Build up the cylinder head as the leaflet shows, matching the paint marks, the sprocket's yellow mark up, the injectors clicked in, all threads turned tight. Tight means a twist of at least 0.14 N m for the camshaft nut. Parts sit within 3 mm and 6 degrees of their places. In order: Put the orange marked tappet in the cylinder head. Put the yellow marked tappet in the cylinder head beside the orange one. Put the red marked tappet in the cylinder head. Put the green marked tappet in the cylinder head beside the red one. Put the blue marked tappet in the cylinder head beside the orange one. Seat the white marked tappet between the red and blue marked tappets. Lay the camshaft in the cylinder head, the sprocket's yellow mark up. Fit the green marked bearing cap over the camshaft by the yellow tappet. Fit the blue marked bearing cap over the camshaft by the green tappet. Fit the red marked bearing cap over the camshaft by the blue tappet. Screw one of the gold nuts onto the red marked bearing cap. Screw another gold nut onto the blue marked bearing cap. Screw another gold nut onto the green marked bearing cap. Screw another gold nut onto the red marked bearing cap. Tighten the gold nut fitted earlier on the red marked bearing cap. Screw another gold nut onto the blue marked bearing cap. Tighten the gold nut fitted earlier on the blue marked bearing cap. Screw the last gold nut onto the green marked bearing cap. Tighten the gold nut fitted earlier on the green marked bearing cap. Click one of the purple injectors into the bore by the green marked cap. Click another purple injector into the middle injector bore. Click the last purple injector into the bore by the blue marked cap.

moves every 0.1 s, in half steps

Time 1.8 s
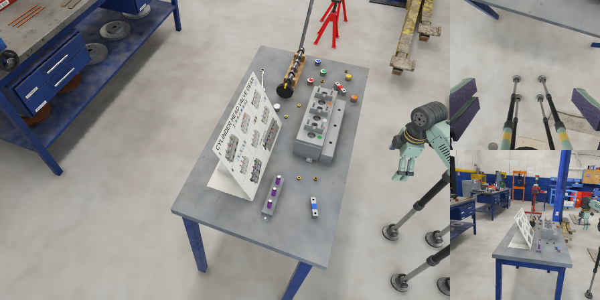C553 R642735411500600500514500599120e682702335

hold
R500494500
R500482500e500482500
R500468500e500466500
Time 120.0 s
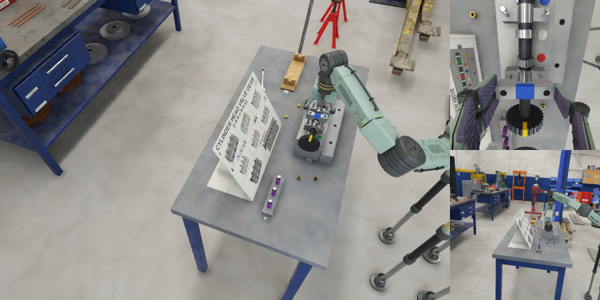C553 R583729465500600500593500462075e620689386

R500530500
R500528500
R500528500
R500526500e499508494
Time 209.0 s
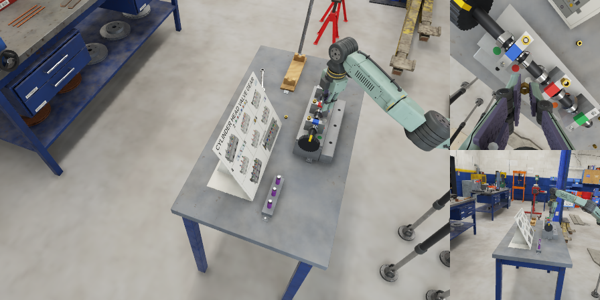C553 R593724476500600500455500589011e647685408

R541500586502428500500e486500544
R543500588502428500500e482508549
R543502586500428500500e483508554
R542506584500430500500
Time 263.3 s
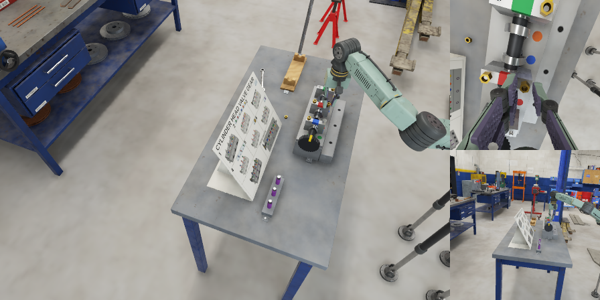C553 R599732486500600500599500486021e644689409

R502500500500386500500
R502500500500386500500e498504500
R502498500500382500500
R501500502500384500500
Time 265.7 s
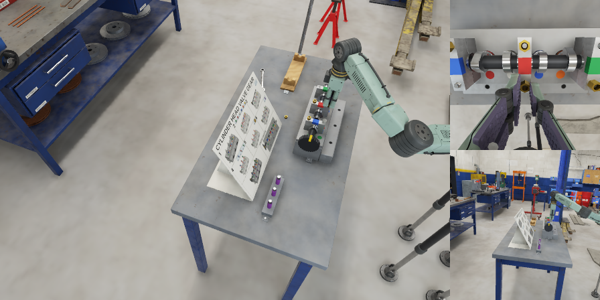C553 R600732486500600500549500587012e640699410

R498502500500618500500e502494499
R498502500500618500500e502492499
R498502500500618500500
R498502500500620500500e500500500
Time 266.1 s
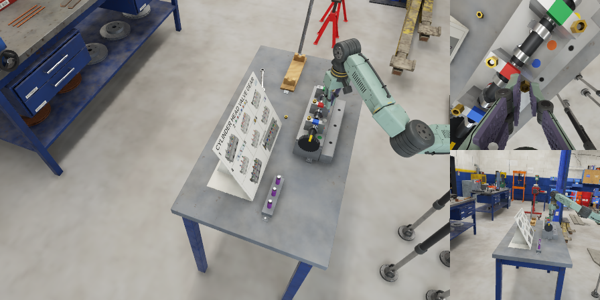C553 R599732485500600500598500518012e640699409

R498502500500618500500e504490499
R498502501500618500500
R498502501498620500500e497504505
R498502501500618500500e502492500
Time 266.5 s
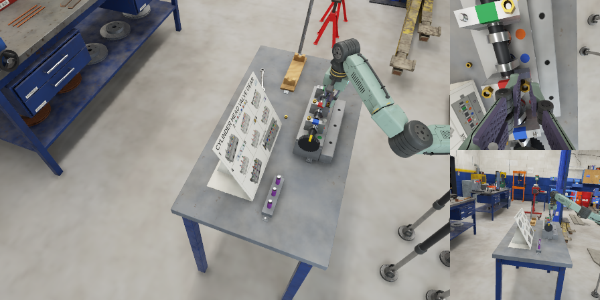C553 R599732485500600500584500446012e640699410

R498502501500620500500
R498502501500620500500e498506501
R500502502500616500500e504488501
R500502502500618500500
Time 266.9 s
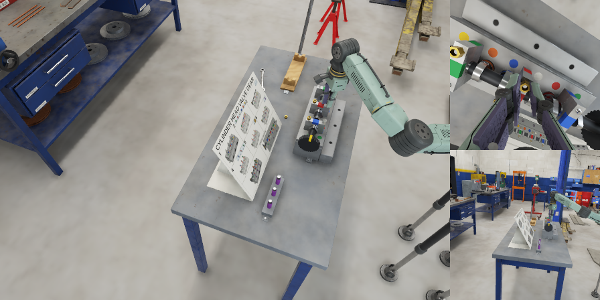C553 R599732486500600500501500400012e640698410

R500502502500618500500e493516504
R500502502500618500500
R500502502500610500500e492518506
R500502502500570500500
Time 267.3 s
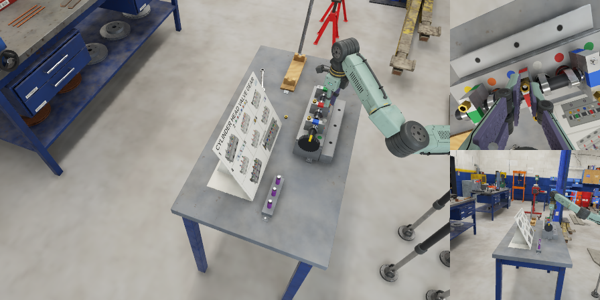C553 R599732486500600500432500427012e638702411

R500502500500526500500
hold
hold
R498502500500500500510
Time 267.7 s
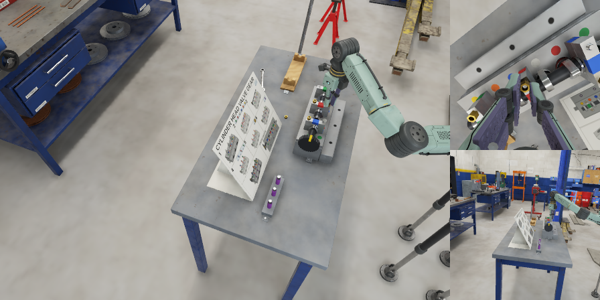C553 R599732487500600500418500443012e638702412

R498502500500500500509
hold
hold
R500498500500492500500
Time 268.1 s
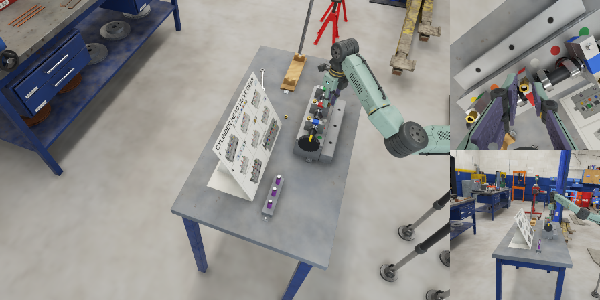C553 R599733486500600500418500443021e638702412

R500498500500454500500e505490495
R500500498500412500500
R499500498500394500500e508480494
R499500498500390502500
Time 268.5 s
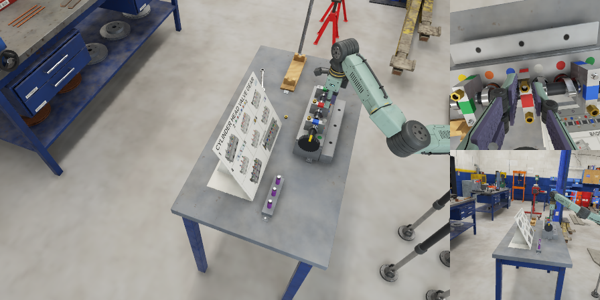C553 R598732486500600500458500409021e639700411

R500498498500390500500e510478492
R500500498502388500500
R501500496500388500500e512476495
R503500497500390500500
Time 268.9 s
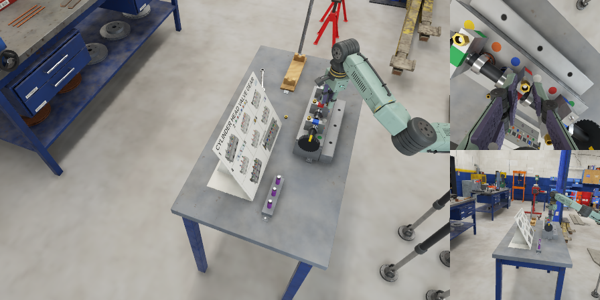C553 R599732486500600500538500407021e641695410

R502498499500388500500e513474497
R502500500500390500500
R502500500500390500500e513472499
R502500500500386500500e507486497
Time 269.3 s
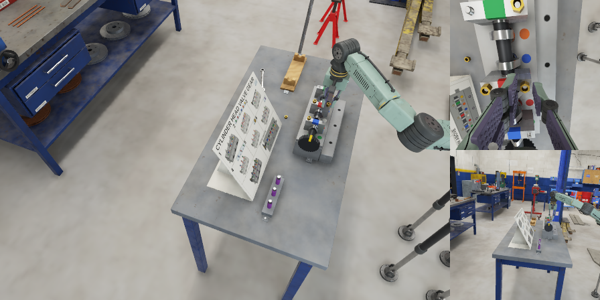C553 R599732486500600500593500464021e644690409

R502498499500386500500
R502500500500390500500
R502500500500390500500e499504498
R503500503502390500500
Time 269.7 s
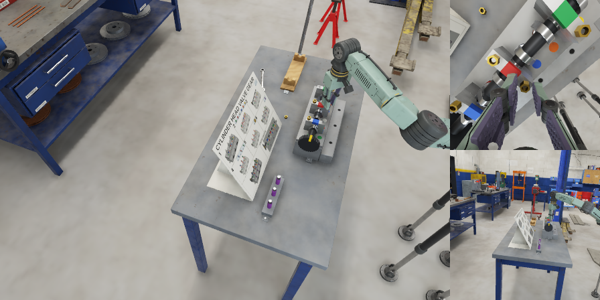C553 R600732486500600500589500545021e644689409

R501502502500390500500e500502500
R500500502500388500500e501498502
R500500502500390500500
R500500502500394500486e498506501
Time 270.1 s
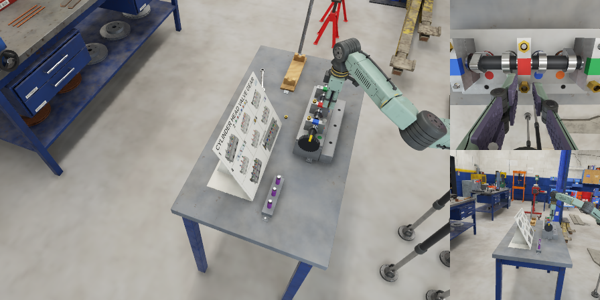C553 R600732486500600500529500596021e644688409

R501500502500424500500
R500500502500458500500
hold
R500498502502504500500
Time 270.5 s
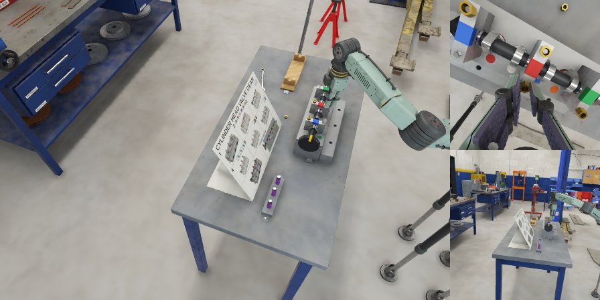C553 R600732486500600499491501600013e644689410

R500498500500544500500
R500500500500586500500
R500500498500604500500e490522498
R500500498500610500500
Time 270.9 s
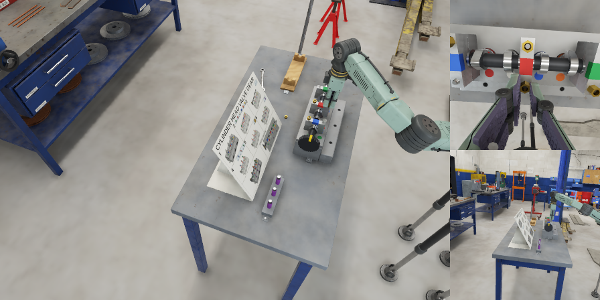C553 R600732486500600500542500591012e642693409

R500500498500608500500e490524500
R500500498500608500500
R498500500500608500500e491520502
R498500500500610500500
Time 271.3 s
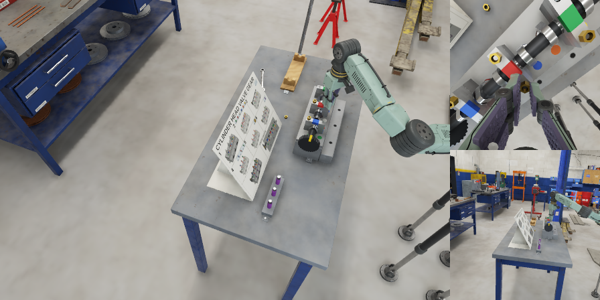C553 R599733486500600500594500533012e640698409

R498500500500608500500e502494500
R498500500500608500500e504490499
R498500500500608500500
R498500500500610500500e498502501
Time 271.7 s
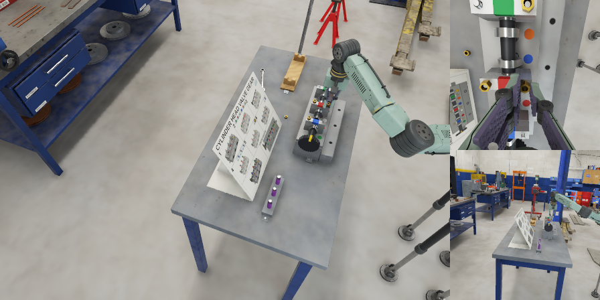C553 R599733486500600500589500455012e640699410

R498500500500608500500e504486499
R498500501500610500500
R498500501498608500500e497508505
R498500501500608500500e501492502
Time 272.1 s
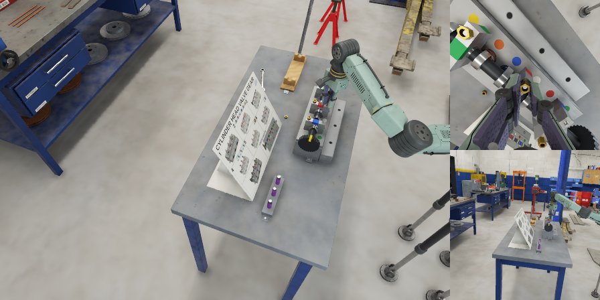C553 R599733486500600500529500404012e639699410

R498500501500606500500e502494500
R498498501500608500500
R500498502500608500500e493518504
R500498502500602500500
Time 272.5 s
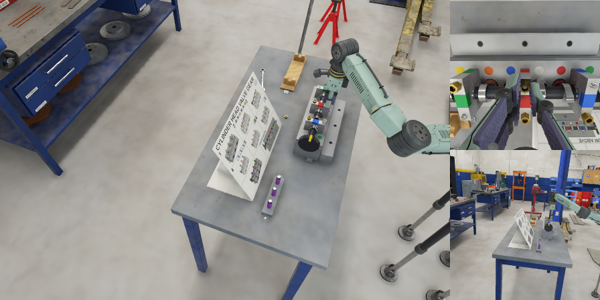C553 R599733486501600500453500412012e639700411

R500498502500566502500
hold
R498500500502506500500
hold
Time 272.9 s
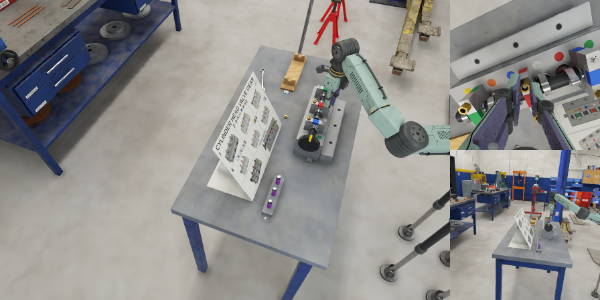C553 R599733487500600500430500429013e638702411

hold
R498500500500500500510
R498500500500500500509
hold
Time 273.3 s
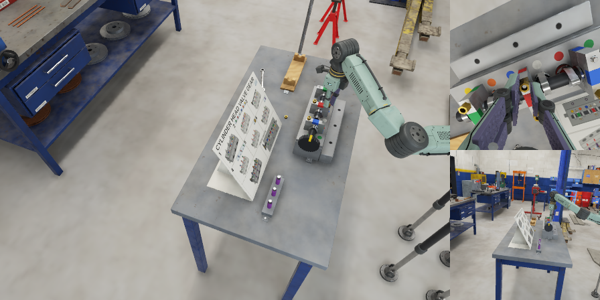C553 R598733486500600500430500429018e638702411

R502500500
hold
hold
hold
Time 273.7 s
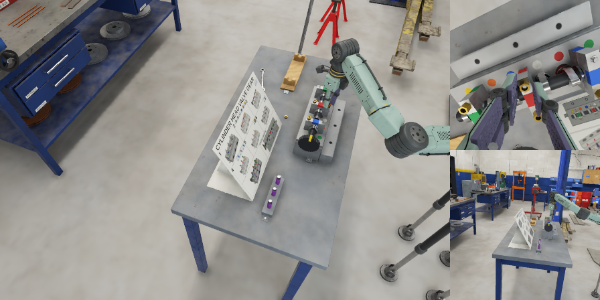C553 R599733486500600500430500429022e638702411

R500484500e503486503
R498470501500498500503e506476508
R486460505500488500500
R471460510500474500500
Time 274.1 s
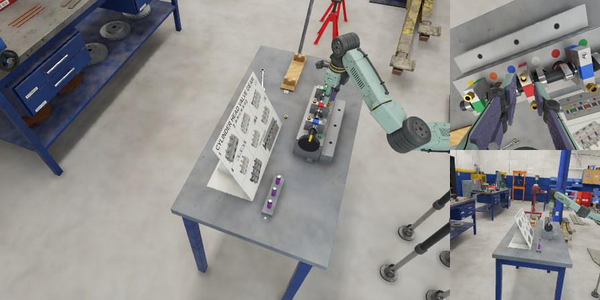C553 R597726487500600500434501425025e639698413

R453474518500456500500
R443494524500446500500
R452514520498454500500
R471526512500472502500e496504518
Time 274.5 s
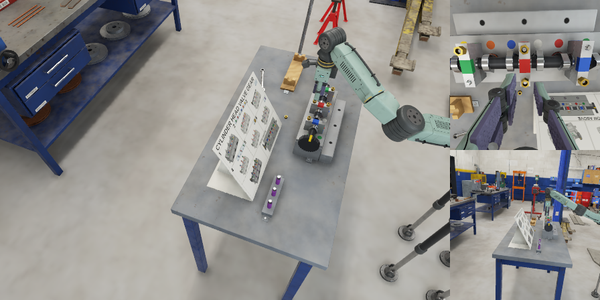C553 R587726491501600500462500407025e637697424

R486520505500486502500
hold
hold
hold
R500512500
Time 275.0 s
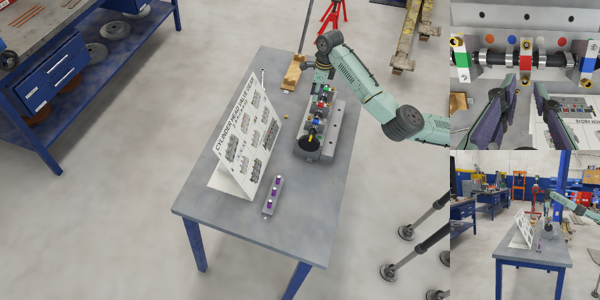C553 R586727491500600500466500406025e637697424

R500522500
R500526500500498500500
R498520500500498500482
R500510500
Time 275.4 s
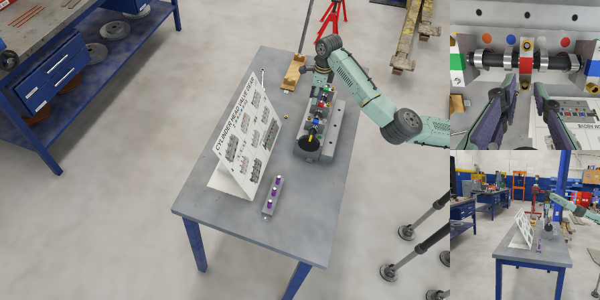C553 R585732491500600500466500406024e637699423

R500504500
hold
hold
hold
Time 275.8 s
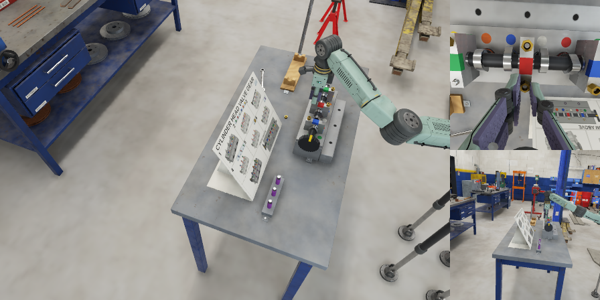C553 R586733492500600500466500406012e636700423

hold
hold
R500500498500506500500
R500500500500534500500
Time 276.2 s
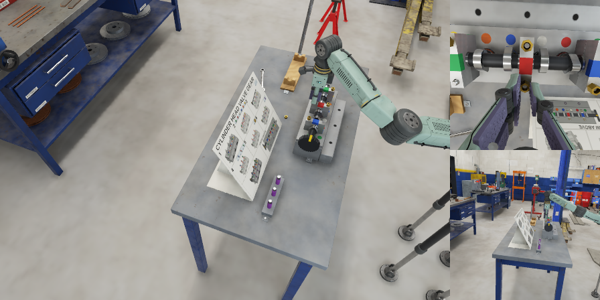C553 R586733492500600500466500406012e636700423

R500500500500558500500e500502498
R500500500500546500500
hold
hold
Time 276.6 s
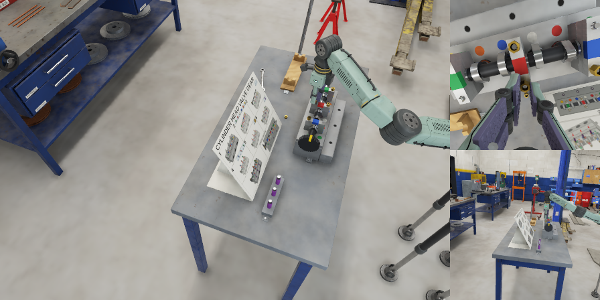C553 R586733492500600500441500419013e636700423

hold
R500500498500502500510
R500500498500502500509
hold
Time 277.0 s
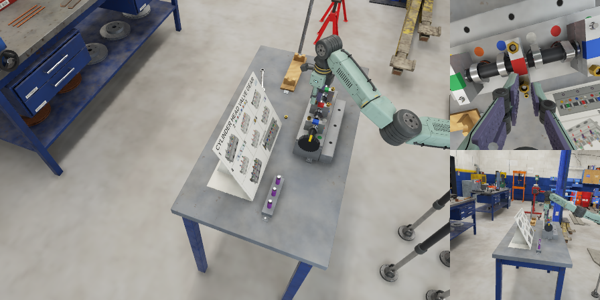C553 R586733491500600500440500420021e636700423

hold
R500502502
hold
hold
hold
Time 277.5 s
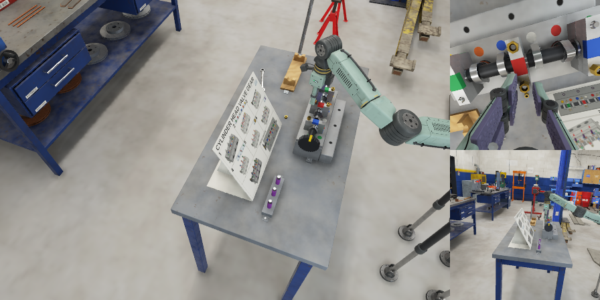C553 R586733492500600500440500420022e636700423

R500484500
R501468502500498500506
R513462515500486502500
R525468533500468502500
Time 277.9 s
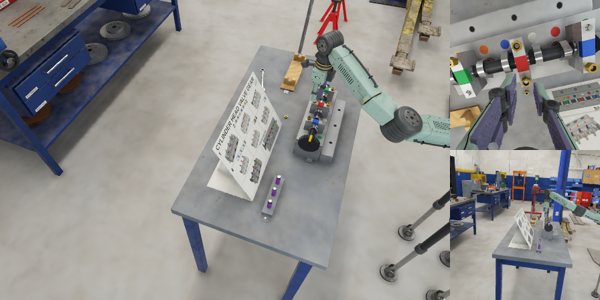C553 R587728493500600500443500418027e637698425

R543476562500446500500e506476534
R557488581500426500500e508474545
R565496591500416500500e506482551
R568504594502412500500e506488555
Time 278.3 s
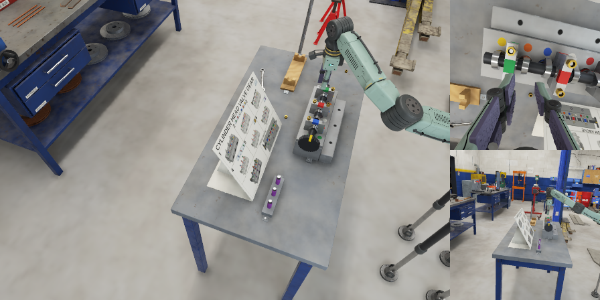C553 R598724509500600500490500401028e638693434

R568512596502412500500e507490557
R566520594500412500500e508492560
R568526594500412498500e510496564
R565532589502414500500e510500562
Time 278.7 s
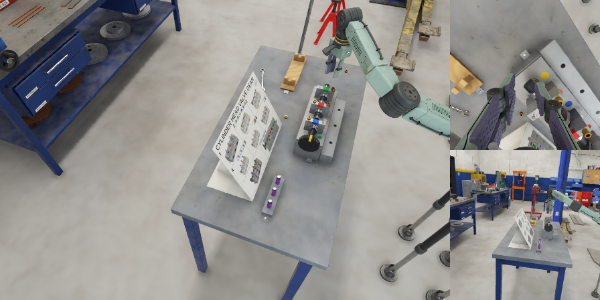C553 R612728529500600499552499415028e640691447

R563536589502416500500e512502562
R563540589502416500500e515504567
R561544589502418500500e517510568
R562546587502418500500e520510571
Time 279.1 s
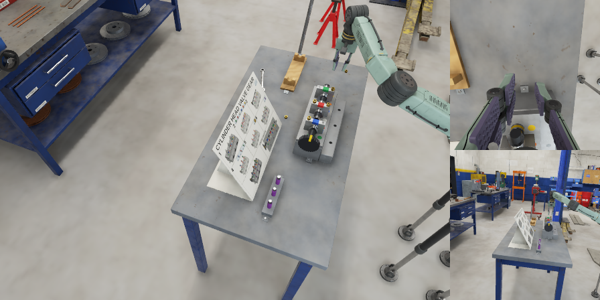C553 R626737549499600499592500461028e643693462

R562544587502418499500e526510574
R562544587502418499500e530514575
R562544587500418500500e537518579
R562546587500420500500e543520580
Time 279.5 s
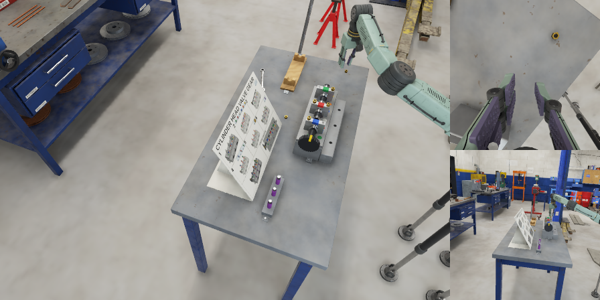C553 R639747567500600499598500521028e650696479

R560550584502422500500
R556552577502428500500
R540548555502446500500
R521538532501468502500
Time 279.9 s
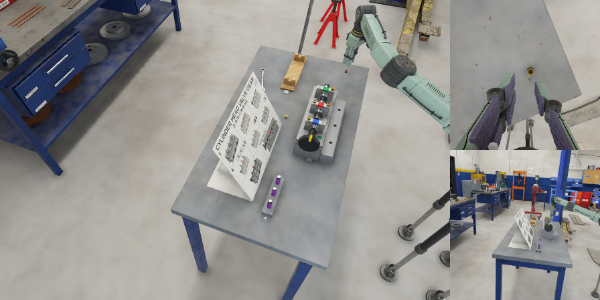C553 R650757583501600499576500565028e659702494

R507520514
R503506505502496500500
hold
hold
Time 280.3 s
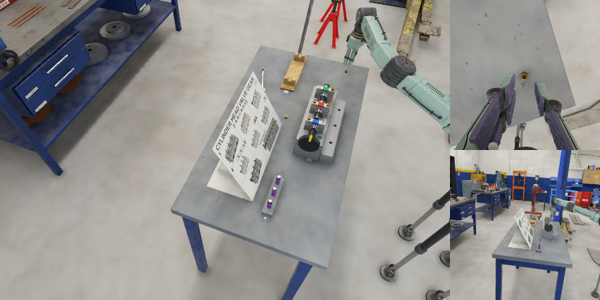C553 R651760585500600500571500570028e659703495

R498516500
R498532500
R499540498e494510501
R500540500
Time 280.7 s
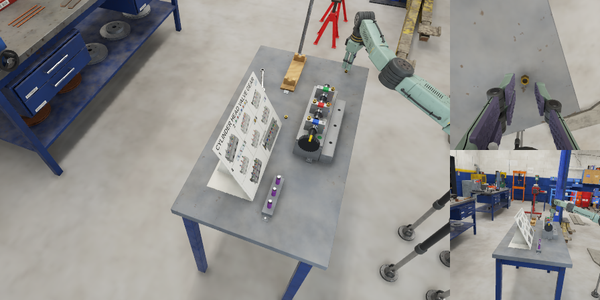C553 R651766585500600500571500570028e658705495

R500534500500502500500
R500530500500502500479
R500520500
R500508500
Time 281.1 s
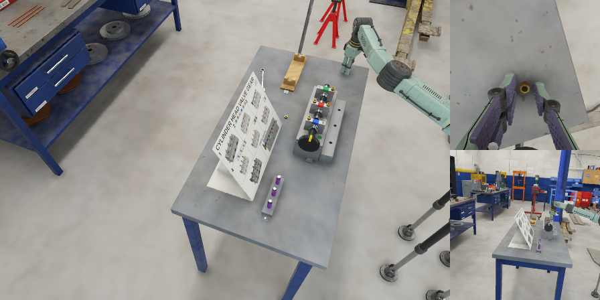C553 R651772585500600500572500569023e657708495

hold
hold
hold
hold
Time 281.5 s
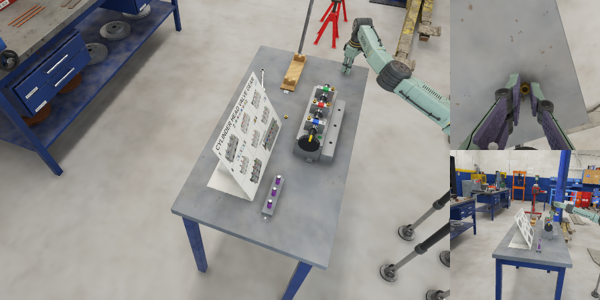C553 R651772585500600500572500569012e657708495

hold
R500488500
R500476500
R500466500
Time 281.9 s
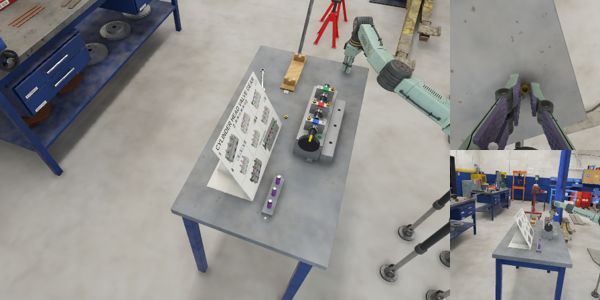C553 R651770585500600500572500569012e657707495

R499458496500498500500
R491448479500488500500e493468484
R479438460498476500500e484458463
R466432434500460498500e467450439
